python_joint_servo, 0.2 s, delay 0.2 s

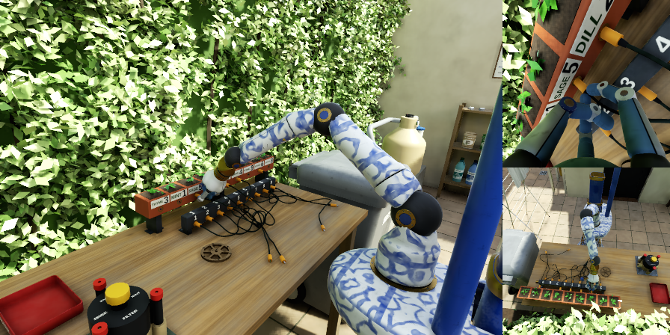R joints 13 51 29 81 111 -22 58, 773 45 105, 66 0 -75, -75 1 -66, 17, tips 0 29 102, 9 4 142, -10 4 143. Torso joints 485. Base. Camera -41 803 602, 58 -75 -32, -78 -62 4
arm.servo_j([0.231, 0.891, 0.504, 1.406, 1.934, -0.379, 1.008])
arm.gripper.move(0.017)
arm.move_thumb(0.000, 0.029, 0.102)
arm.move_index(0.009, 0.004, 0.142)
arm.move_middle(-0.010, 0.004, 0.143)
torso.move(0.485)
base.move(0.000, 0.000, 0.000)

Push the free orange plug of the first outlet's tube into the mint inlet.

arm.servo_j([0.231, 0.888, 0.503, 1.411, 1.933, -0.379, 1.010])
arm.gripper.move(0.030)
arm.move_index(0.016, 0.008, 0.144)
arm.move_middle(-0.016, 0.009, 0.144)
